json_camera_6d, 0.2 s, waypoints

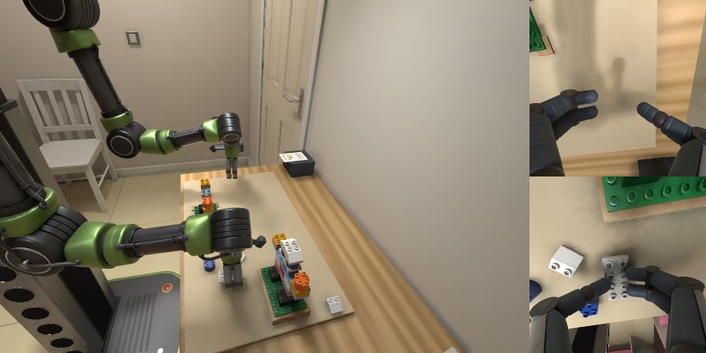R -86 257 629, -4 86 52, 22 51 -83, 18, tips 0 -17 129, 12 18 130, -12 18 130. L -126 -12 971, -4 84 55, -3 -55 84, 48, tips 0 33 129, 12 -32 130, -12 -32 131. Base. Camera 601, 5 -84 -55
{"right": {"position": [-0.086, 0.257, 0.629], "rotation": [0.974, -0.081, 0.210, 0.221, 0.511, -0.831], "gripper": 0.018, "thumb": [0.000, -0.017, 0.129], "index": [0.012, 0.018, 0.130], "middle": [-0.012, 0.018, 0.130]}, "left": {"position": [-0.126, -0.012, 0.971], "rotation": [-0.999, -0.021, -0.048, -0.029, -0.548, 0.836], "gripper": 0.048, "thumb": [0.000, 0.033, 0.129], "index": [0.012, -0.032, 0.130], "middle": [-0.012, -0.032, 0.131]}, "base": [0.000, 0.000, 0.000]}

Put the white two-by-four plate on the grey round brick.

{"right": {"position": [-0.083, 0.245, 0.633], "rotation": [0.932, -0.202, 0.300, 0.361, 0.471, -0.805], "gripper": 0.000, "thumb": [0.000, -0.012, 0.126], "index": [0.012, 0.014, 0.128], "middle": [-0.012, 0.015, 0.129]}, "left": {"position": [-0.127, -0.012, 0.972], "rotation": [-0.999, -0.021, -0.048, -0.029, -0.548, 0.836], "gripper": 0.048, "thumb": [0.000, 0.032, 0.129], "index": [0.012, -0.032, 0.130], "middle": [-0.012, -0.032, 0.131]}, "base": [0.000, 0.001, 0.000]}
